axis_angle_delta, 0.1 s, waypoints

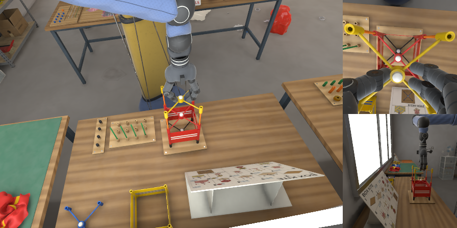R 681 -226 299, 0 1 -100, 41 91 1, 30, tips 0 -26 176, 15 26 178, -15 26 178. Base. Camera 1109 -499 869, -53 27 -80, 53 85 -7

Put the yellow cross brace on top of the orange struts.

position: 0.0 0.0 -0.6; gripper: 1.5; thumb: 0.0 2.0 -0.7; index: 0.0 -1.6 -0.5; middle: 0.0 -1.6 -0.5
base: 0.0 0.0 0.0
